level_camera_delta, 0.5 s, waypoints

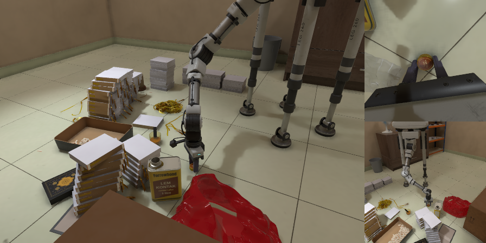R 34 704 794, 1 100 0, -34 0 94, 38. Camera 720, -1 51 86, 100 2 0

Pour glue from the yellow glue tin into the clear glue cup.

R495424499497506524562
